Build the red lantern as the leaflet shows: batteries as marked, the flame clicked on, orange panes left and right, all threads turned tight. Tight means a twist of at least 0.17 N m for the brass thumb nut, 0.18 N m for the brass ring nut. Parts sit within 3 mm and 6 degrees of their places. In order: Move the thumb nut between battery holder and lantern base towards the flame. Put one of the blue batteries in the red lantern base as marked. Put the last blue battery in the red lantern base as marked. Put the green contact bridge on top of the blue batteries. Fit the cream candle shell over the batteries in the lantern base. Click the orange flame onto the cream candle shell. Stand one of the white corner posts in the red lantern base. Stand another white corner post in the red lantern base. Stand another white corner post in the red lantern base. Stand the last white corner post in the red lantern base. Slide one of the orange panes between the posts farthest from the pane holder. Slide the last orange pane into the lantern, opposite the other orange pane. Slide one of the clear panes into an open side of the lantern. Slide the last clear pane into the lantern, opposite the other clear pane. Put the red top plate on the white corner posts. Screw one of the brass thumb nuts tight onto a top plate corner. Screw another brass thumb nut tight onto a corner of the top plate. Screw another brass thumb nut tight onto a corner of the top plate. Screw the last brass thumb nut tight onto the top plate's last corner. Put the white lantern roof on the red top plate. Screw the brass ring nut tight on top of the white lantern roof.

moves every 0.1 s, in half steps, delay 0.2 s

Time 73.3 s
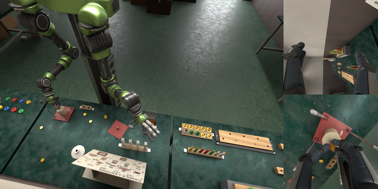C554 R338760408500600500460500592005t500489645i512511646m488512646e357700506 L522689322559514420492599512126t500575645i512426647m488426647e448708425

R499516502
R499516502
R499516502
R499520504
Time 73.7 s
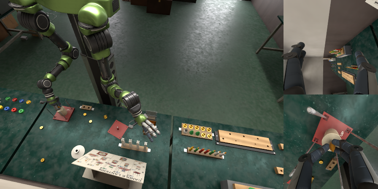C554 R338762408499600500460500592005t500489645i512511646m488512646e357700506 L522689322559514420492599512126t500575645i512426647m488426647e448707425

R499522504
R499522504
R499520504501500498500
R499500502500500500500
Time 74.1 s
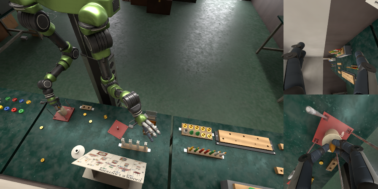C554 R338763408499600499460500592004t500490644i512511645m488511646e357700506 L523689322559514420492599512126t500575645i512426647m488426647e448707425

R499498504
hold
hold
R499500502
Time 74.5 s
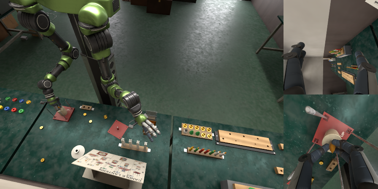C554 R338763408499600499460500592004t500489644i512511645m488510646e357700506 L522689322559514420492599512126t500575645i512426647m488426647e448708425

hold
R499502504501500498500t500508496i500494498m500494497
Rt500501500i500499500m500499500
Rt500499500i500501500m500501500
Rt500498500i500502500m500503500
